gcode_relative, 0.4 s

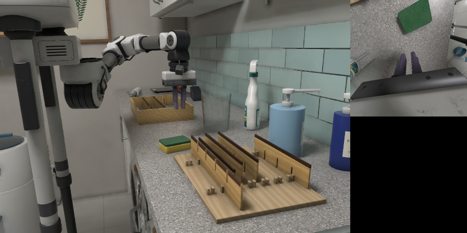R 556 -13 1040, -1 1 -100, -100 2 1, 14. Base. Camera 290 -968 1248, 24 94 -24, 97 -26 -3

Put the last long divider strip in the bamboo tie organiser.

G91 G1 X-3.8 Y-94.0 Z0.3
